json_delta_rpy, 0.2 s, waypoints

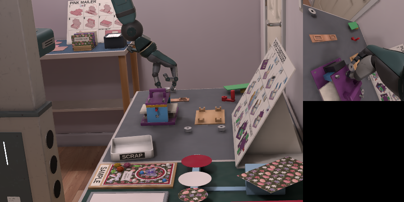R 143 -491 98, -22 -4 -98, 44 -89 -7, 16, tips 15 25 124, 15 68 125, 6 43 74. Base. Camera -1553 -800 591, 93 20 -30, 19 -98 -8

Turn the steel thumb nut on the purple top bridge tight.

{"arm": {"position": {"x": 0.7, "y": -1.3, "z": -1.8}, "rotation": {"roll": -4.0, "pitch": 3.0, "yaw": 4.9}, "grip": 0.16, "thumb": {"thumb_x": -0.1, "thumb_y": 0.1, "thumb_z": 0.0}, "index": {"index_x": 0.0, "index_y": 1.0, "index_z": 0.0}, "middle": {"middle_x": -0.1, "middle_y": 0.3, "middle_z": -0.1}}, "base": {"forward": 0.1, "left": 0.0, "turn_left": 0.0}}
